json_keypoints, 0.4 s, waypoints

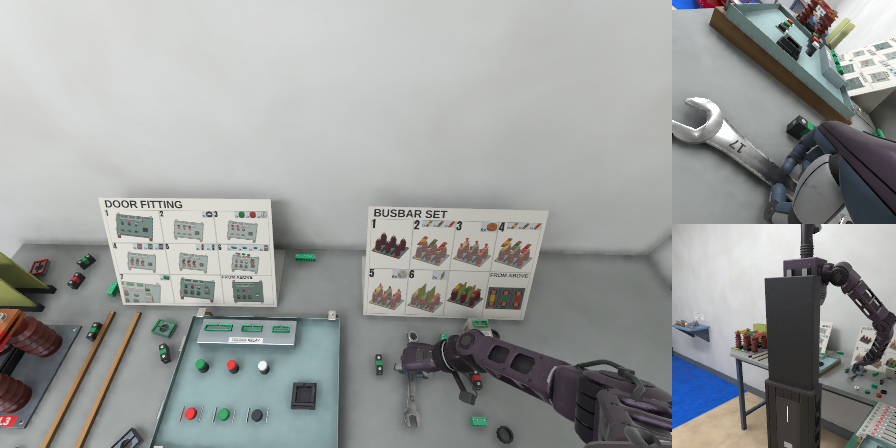R 341 -224 4, 0 1 -100, 37 93 0, 5, tips 15 26 91, 15 49 91, 5 38 53, -9 36 47, -18 32 46. Base. Head -9 49. Camera 127 -14 821, 65 -10 -75, -15 -99 0
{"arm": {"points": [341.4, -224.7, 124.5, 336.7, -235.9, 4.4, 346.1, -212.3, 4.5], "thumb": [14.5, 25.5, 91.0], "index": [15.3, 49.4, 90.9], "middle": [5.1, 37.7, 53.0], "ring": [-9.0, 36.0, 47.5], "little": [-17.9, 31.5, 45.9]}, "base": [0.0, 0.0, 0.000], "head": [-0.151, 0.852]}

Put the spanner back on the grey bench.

{"arm": {"points": [341.5, -225.1, 124.0, 336.5, -237.3, 4.0, 346.6, -211.8, 4.1], "thumb": [14.6, 23.5, 91.0], "index": [15.3, 51.5, 90.9], "middle": [5.1, 37.3, 53.5], "ring": [-8.7, 35.7, 47.1], "little": [-17.4, 31.5, 46.1]}, "base": [0.0, -0.1, 0.000]}
